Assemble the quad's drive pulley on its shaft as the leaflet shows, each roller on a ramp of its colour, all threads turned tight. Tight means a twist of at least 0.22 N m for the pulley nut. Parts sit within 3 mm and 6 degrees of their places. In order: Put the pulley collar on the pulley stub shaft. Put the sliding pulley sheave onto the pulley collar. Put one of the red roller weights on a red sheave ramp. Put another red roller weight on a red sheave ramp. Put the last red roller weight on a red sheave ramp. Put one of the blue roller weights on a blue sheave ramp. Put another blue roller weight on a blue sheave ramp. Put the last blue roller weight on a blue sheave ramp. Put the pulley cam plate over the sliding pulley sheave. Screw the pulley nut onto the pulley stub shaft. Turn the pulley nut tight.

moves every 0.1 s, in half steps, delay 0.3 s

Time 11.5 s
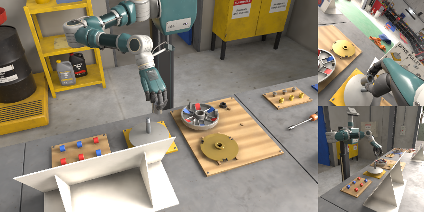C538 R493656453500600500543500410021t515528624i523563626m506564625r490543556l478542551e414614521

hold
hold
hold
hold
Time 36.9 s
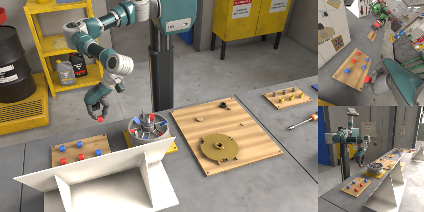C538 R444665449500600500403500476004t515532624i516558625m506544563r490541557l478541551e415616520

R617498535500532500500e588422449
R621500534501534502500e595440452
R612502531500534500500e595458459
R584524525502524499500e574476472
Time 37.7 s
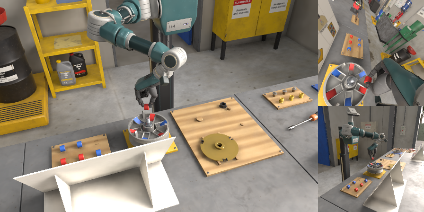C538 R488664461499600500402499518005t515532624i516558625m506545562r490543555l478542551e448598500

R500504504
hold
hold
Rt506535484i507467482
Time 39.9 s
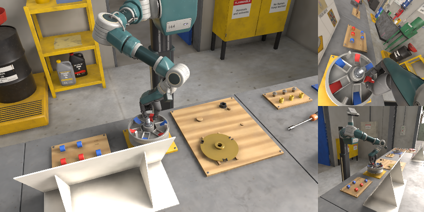C538 R489678461500600500402500518005t516532624i516558626m506545562r490543555l478542551e451602499

Rt500498500i500501500
Rt500495499i499506499m500500502r500499501l500499501
Rt500494500i499509499r500499502
Rt500497500i500507499m500500505r500498506l501498505
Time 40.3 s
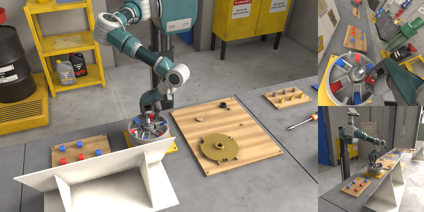C538 R489679461500600500402500518009t515529624i516561626m506545562r490543555l478542551e451602499

Ri500503500m500499508r500499504l501499503
R500492504t500499500i500502500r500498507l501499506
R500482504t500499500m500501504r500499505
R502460503m500500502r500499505l500499504
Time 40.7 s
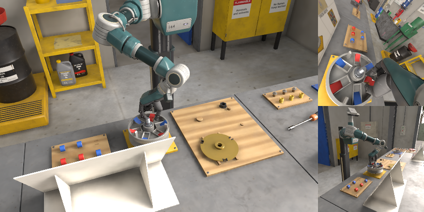C538 R489679461500600500402500518017t515524624i515569625m506544568r490541560l478540555e451602499

R501436502m500500502r500500502l500500502
R483428492500496500500m500499503
R449440476500488500500m500500502
R417464458500480500500
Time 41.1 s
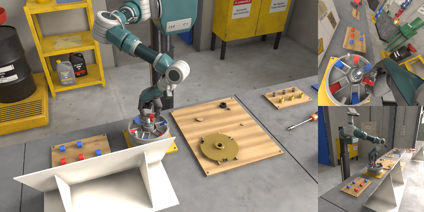C538 R489671461500600500402500518019t515524624i515571625m506544572r490540566l478539559e450599500

R397490447500474500500e442496525
R393506443500472500500e447502524
R393510443498470501500e448506526
R393510443498470501500e451508527
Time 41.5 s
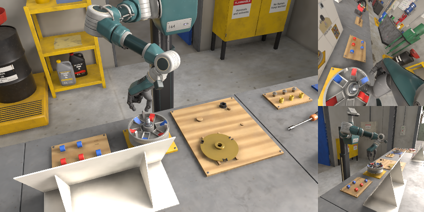C538 R477663454500600500400500508019t515523624i515571625m506544574r490540566l478539560e443595503

R393510443498472501500
R391512441498470501500
R393516443498466501500e458530524
R397524447498466501500e465534520
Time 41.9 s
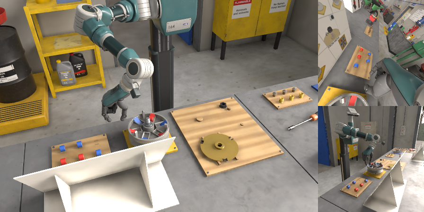C538 R455665442500600501401501488019t515523624i515571625m506544574r490540566l478539560e432596508

R406536453498474501500
R429546462498484501500
R457554477
R482550490
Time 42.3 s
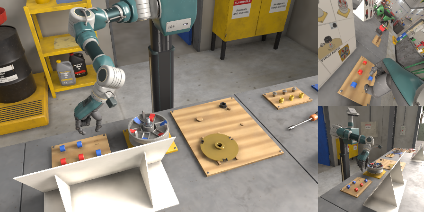C538 R434670430500600501406500467019t515523624i515571625m506544574r490540566l478539560e424601513

R497538499
R502520503
hold
R502500503
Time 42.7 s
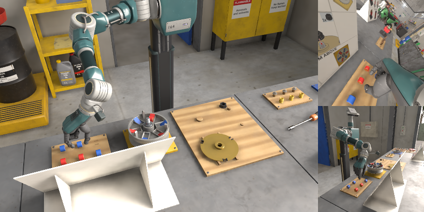C538 R425680426500600501407500462019t515523624i515571625m506544574r490540566l478539560e424605512

hold
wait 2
R498508501498504501500
R497520499498508501500
R496538498500510500500
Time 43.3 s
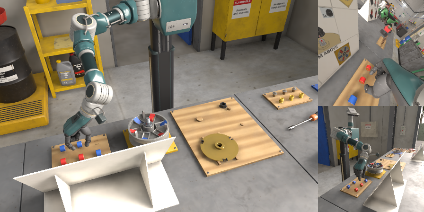C538 R426682426500600500407500463019t515523624i515571625m506544574r490540566l478539560e425607512

R499548498t500502500i500499500
R500544500500504500500t500504500i500497500
R499530503
R500512504t500504500i500496500
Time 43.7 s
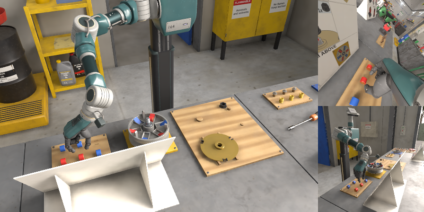C538 R425686425500600500406500467019t515523624i515571625m506544574r490540566l478539560e427608510

Rt500503500i500496500
R502498503t500503500
Rt500503500i500496500
Rt500503500i500496500
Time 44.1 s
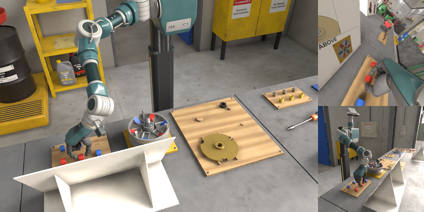C538 R425693425500600500405500468013t515527624i515568625m506544574r490540566l478539560e429612508

Rt500503500i500496500
Rt499503500i500496500
Rt499500500i500499500
Rt501513496i502487496m500500499r500500499l501500499
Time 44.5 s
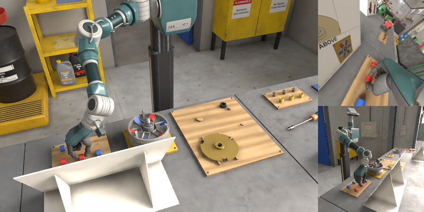C538 R425693425500600500405500468008t515531624i515563625m506544574r490540566l478539560e429612508

Rt504526490i505475489m500500497r500500497l501500497
Rt505534484i507467483
R500490504m500500497r500500497
R500478504t504534484i507468483m500500497r500500497l500500498
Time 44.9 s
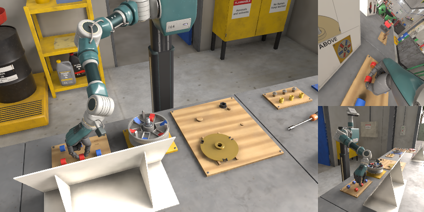C538 R425693425500600500405500468005t515533624i515561625m506544574r490540565l479539559e429612508

R502454503t504533484m500500497l500500498
R504424502m500500497r500500497l500501498
R515400505i507467483m500500497r500500497l501501498
R531384511
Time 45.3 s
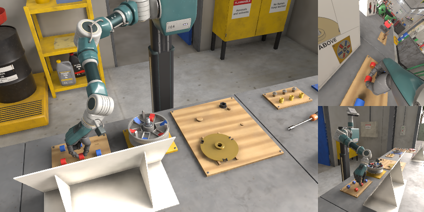C538 R425691425500600500405500468003t515534624i516560625m507544570r490540562l479539556e429611509

R560392516500492500500m500500497r500501498l500501498
R589414524500480500500e497462507
R614448530500470500500m500500497r500501498l500500498e502470503
R629474534500468500500m500501498r500501499l500501498
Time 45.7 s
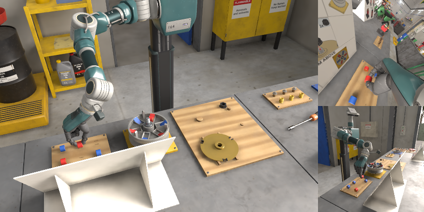C538 R429670426500600500405500468003t515534624i516561625m507544567r490540559l479541553e425602512

R631492535502470499500
R633498534502470499500r499501499
R633500534502472499500
R632500537500472500500
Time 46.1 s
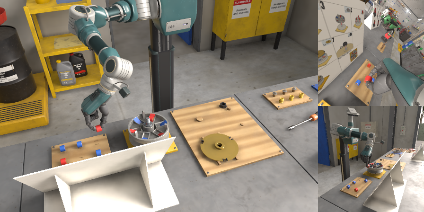C538 R448661431500600499412499452003t515534624i516561625m507544564r490541557l479541551e425598512

R630500536500470500500r500501499e549488473
R623500533500468500500e549488476
R601514528502476499500e547496477
R568536518502488499500e539512480
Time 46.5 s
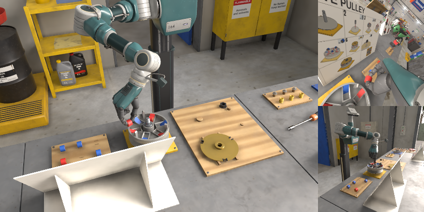C538 R475661437500600500423499436003t515534624i516561625m507545563r490542556l478542551e433596508

R535544511e526516486
R513536506499498498500
R503520505
R500508504
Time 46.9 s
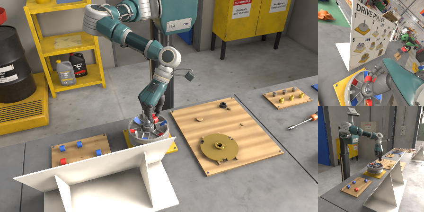C538 R495664442499600500435500424003t515534624i516561625m507545563r490543556l478542550e442595503

hold
hold
hold
hold
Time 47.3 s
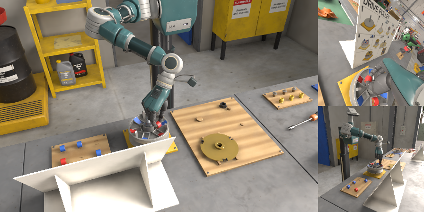C538 R497670443500600500436500424003t515534624i516561625m507545563r490543556l478542550e444597502

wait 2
R499508503
R498516504
R495530503500502500500
R498536504
R499532503
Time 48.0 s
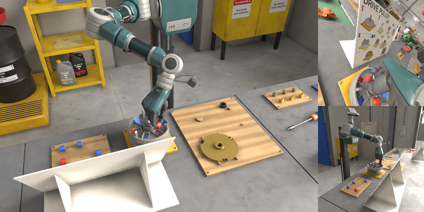C538 R497671443500600500436500424003t515534624i516561625m507545563r490543556l478542550e444597502

R502520503
R499508503
hold
hold
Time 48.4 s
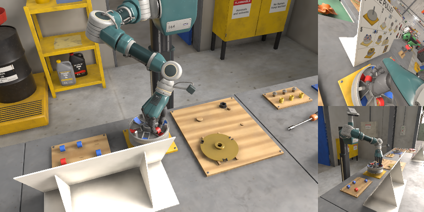C538 R496678443500600500435500424003t515534624i516561625m507545563r490543556l478542550e444600502

hold
R502500503t504525490i505474489
Rt501509497i501491497
Rt500499500i500501500
Rt500499500i500501500
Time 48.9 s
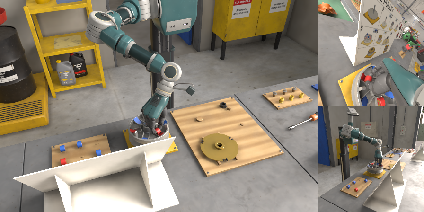C538 R496678443500600500435500424004t515534624i515561625m507545563r490543556l478542550e444601502

Rt500498500i500501500
Rt500498500i500501500
Rt500494500i500505500m500500502r500499502l500499501
Rt500493500i500507500m500501504r500497503l501497503
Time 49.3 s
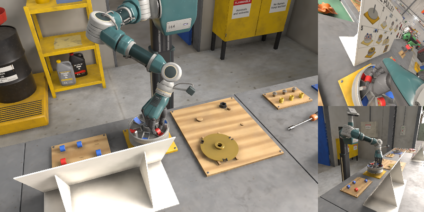C538 R496679443500600500435500424007t515532624i515563625m507545563r490543556l478542550e444601501

Rt500495500i500504500m500500505r500498506l500498504
Rm499498508r500499504l501498506
R501492502t500498500i500501500r500500503
R501482502r500501504l501500504
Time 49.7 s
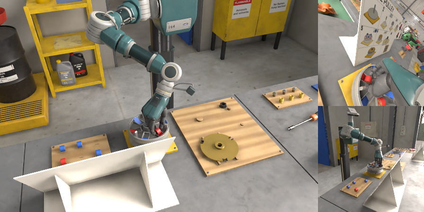C538 R496679443500600500435500424017t515525624i515569625m507546567r490540559l478540553e444601501

R501460502m500500502l500500502
R499432503r500500503l500500502
R477424498500504500500m500500501
R438438488501510502500
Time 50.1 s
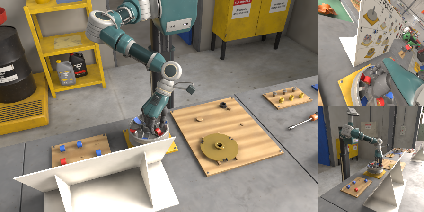C538 R496677443500600500435500424018t515524624i515570626m506543573r490540563l479539558e444601502

R402466477501516502500r500500501
R385490471500520500500
R379504470500522500500e452510526
R377508471498520501500e457510525
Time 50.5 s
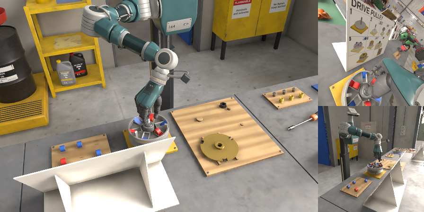C538 R488664441500600500432500427018t515523624i515570626m506543574r490540565l479539559e439596504

R377506471498520501500e459510526
R377508471498520501500
R377508471498522501500
R377508471498522501500
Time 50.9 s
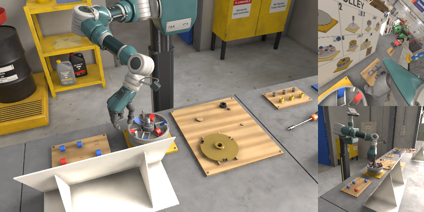C538 R460665433500600500421500439018t515523624i515570626m506543574r490540566l479539559e427598511

R377508471500522500500
R377512471500524500500
R384520474498524501500
R397532476498520501500
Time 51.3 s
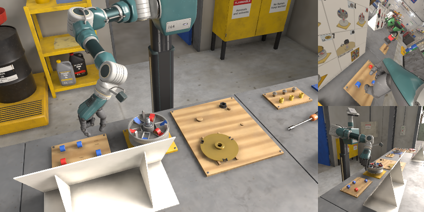C538 R438666428500600500413500450018t515523624i515570626m506543574r490540566l479539559e423600514

R419544480498512501500
R450552489
R477548498
R494536502
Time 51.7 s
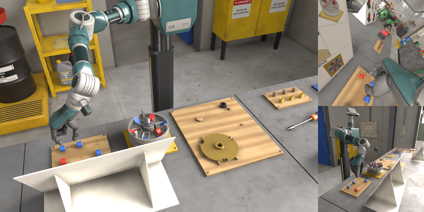C538 R415672422501600501407501463018t515523624i515570626m506543574r490540566l479539559e423604513

R499520503
hold
hold
hold
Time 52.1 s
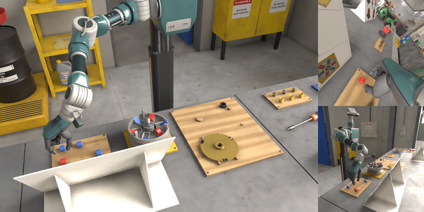C538 R410681420500600500407500464018t515523624i515570626m506543574r490540566l479539559e426610511

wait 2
R501510502500504500500
R498524501500508500500
R498540501500508500500
R499548503t500502501i500497500
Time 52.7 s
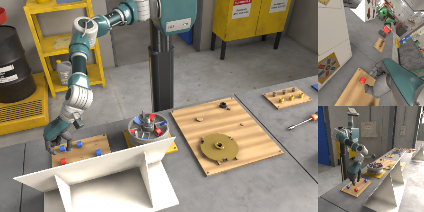C538 R410682420500600500407500464018t515523624i515570626m506543574r490540566l479539559e426610511

R500544504t500504501i500495500
R500528504t500504500i500495500
R500512504t500506500i500495500
Rt500506500i500495500
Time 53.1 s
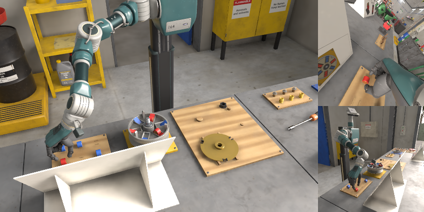C538 R409691420500600500405500468016t515525625i516568626m506543574r490540566l479539559e430615508

Ri500494500
Rt500505500i500494500
Rt500502499i500498499
Rt501515495i502486495m500500499r500500499l500500499
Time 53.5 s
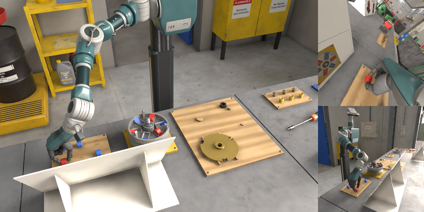C538 R409693420500600500405500468007t515531625i516563626m506543574r490540566l479539559e431616508

Rt503528489i505474488m500500497r500500497l501500497
Rt505536483i507466482
Rm500500497r500500497
Rt504535483i507466482m500500497r500500497l501500497
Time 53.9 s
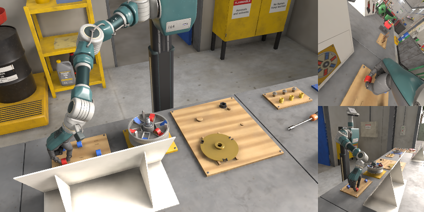C538 R409693420500600500405500468004t515533624i516560625m506543573r490540565l479539558e431616508

Rm500500497
Rm500500497r500500497
Rm500500497r500500497l500500498
hold
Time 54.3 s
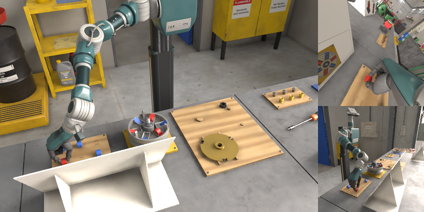C538 R409693420500600500405500468003t515534624i516560625m506544569r490540561l480539555e431616508

R502496506m500500497r500501498l500501498
hold
hold
Rm500501498r499501499l500501499
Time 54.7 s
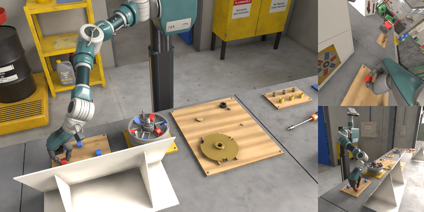C538 R409693420500600500405500468003t515534624i516560625m506544566r491540559l479539553e431616508

R502496503
R502490503
R502478503r500501499l500501499
R500454504e497474499
R502426506e489464505
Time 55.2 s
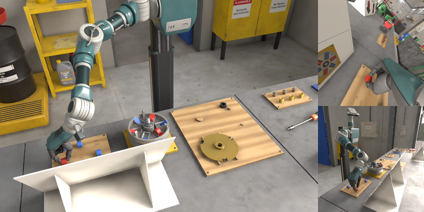C538 R409693420500600500405500468003t515534624i516560625m506545563r490541557l479541551e430615508

R513400509
R529384515
R544394522501492502500
R556422524501476502500
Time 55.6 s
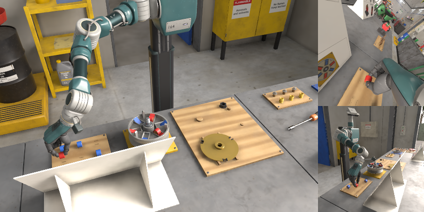C538 R409682420500600500405500468003t515534624i516560625m506545563r490542556l478542551e428611509

R562454527500456500500
R565472528500442500500
R573482532502434499500
R587490537502432499500
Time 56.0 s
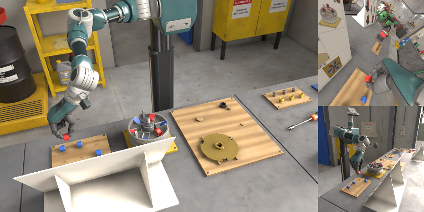C538 R420663424499600500411499454003t515534624i516560625m506545563r490542556l478542551e420601516

R600496541501430497500
R605498542499430498500
R603500543500430500500e480502525
R603500543502430499500
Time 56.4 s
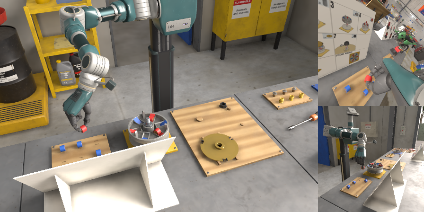C538 R434661430499600500437500423003t515534624i516560625m506545563r490542556l478542551e413602523

R605500542502432499500
R605500542501432497500
R596500539501432497500
R581500534501434497500
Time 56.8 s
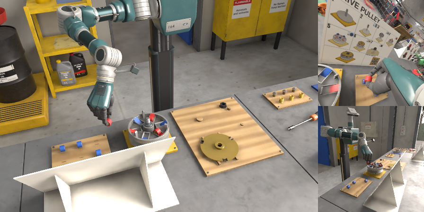C538 R455661438499600500481500402003t515534624i516560625m506545563r490542556l478542551e408603528

R562514527502448499500
R546536520502472499500
R530546514t506534484r500501499
R515538509e508502490
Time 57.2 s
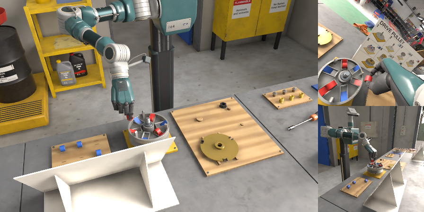C538 R474662445499600500530500405003t515534624i516560625m506545563r490542556l478542551e408603528

R505522504e504500495
Re500498500
R499502503
hold
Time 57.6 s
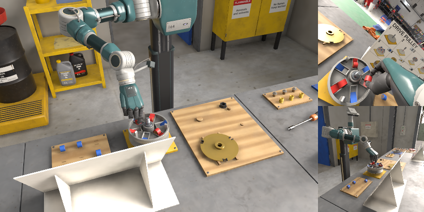C538 R478669447500600501534501406003t515534624i516560625m506545563r490543556l478542551e410604526

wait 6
R503498501
hold
hold
hold
